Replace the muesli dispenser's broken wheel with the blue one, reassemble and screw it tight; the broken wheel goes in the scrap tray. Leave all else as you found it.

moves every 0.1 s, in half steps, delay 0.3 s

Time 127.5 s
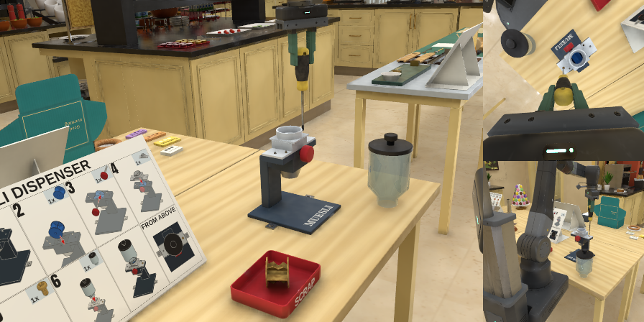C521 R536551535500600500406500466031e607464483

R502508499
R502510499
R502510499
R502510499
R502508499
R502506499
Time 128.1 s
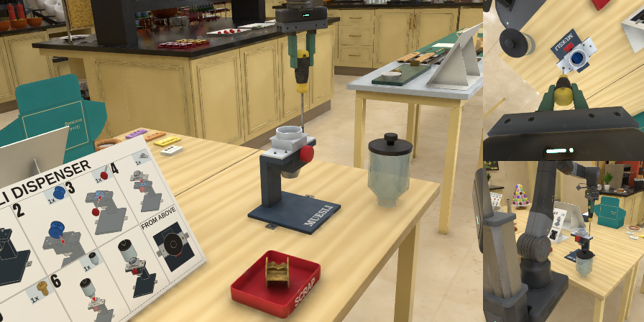C521 R536553535500600500406500466031e606464483

hold
hold
R502506499500548500500
R500506500500596500500
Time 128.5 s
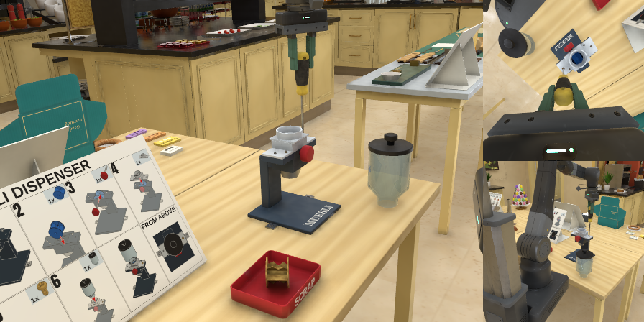C521 R536554535500600500406500466031e606465483

R500506500500616500500
R500506500500618500500
R500506500500620500500
R500506500500620500500
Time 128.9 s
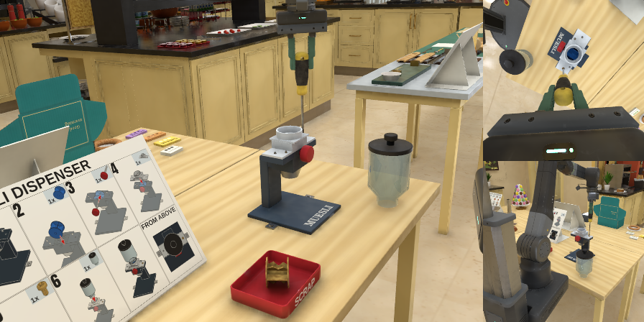C521 R535554535500600500403500522031e606465483

R500508500500618500500
R500508500500618500500
R501506502498620501500
R503506501498620501500
